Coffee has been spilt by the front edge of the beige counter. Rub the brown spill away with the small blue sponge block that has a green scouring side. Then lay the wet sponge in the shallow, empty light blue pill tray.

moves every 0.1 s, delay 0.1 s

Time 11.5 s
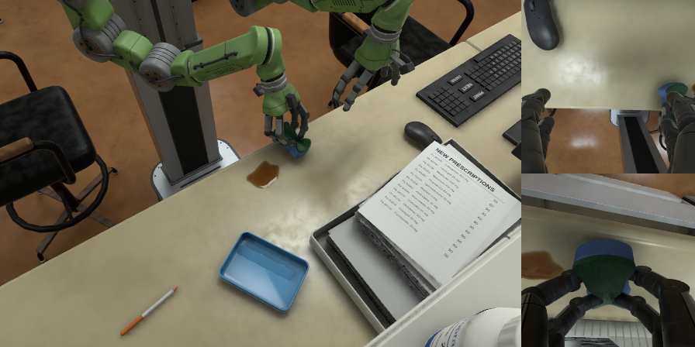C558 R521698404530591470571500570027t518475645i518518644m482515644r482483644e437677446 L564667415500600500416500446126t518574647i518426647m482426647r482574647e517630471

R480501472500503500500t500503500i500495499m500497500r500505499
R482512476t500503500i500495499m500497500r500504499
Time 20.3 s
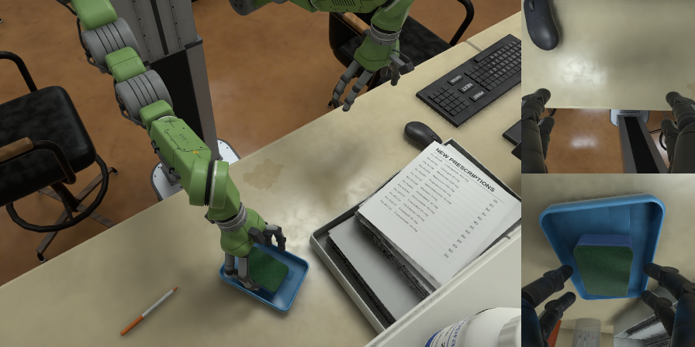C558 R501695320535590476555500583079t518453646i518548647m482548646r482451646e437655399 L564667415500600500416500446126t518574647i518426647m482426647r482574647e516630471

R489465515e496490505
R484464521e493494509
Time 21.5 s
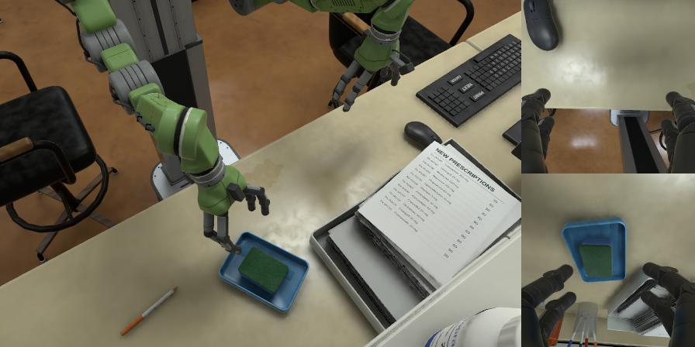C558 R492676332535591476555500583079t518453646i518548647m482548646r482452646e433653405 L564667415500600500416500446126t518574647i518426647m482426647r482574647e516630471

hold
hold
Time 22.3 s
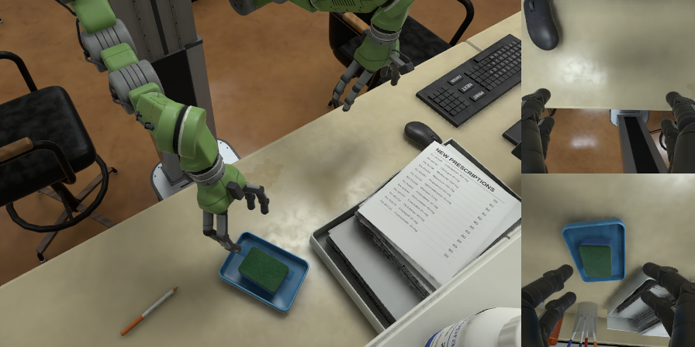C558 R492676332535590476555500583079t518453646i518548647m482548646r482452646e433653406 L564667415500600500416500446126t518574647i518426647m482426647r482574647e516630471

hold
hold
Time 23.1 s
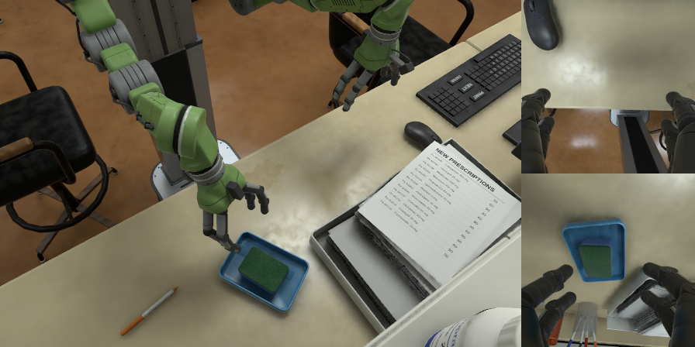C558 R492676332535590476555500583079t518453646i518548647m482548646r482452646e433653406 L564667415500600500416500446126t518574647i518426647m482426647r482574647e516630471

hold
hold
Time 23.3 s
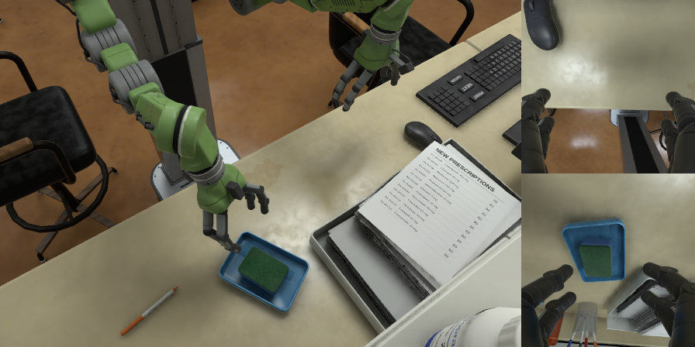C558 R492676332535590476555500583079t518453646i518548647m482548646r482452646e433653406 L564667415500600500416500446126t518574647i518426647m482426647r482574647e516630471

done
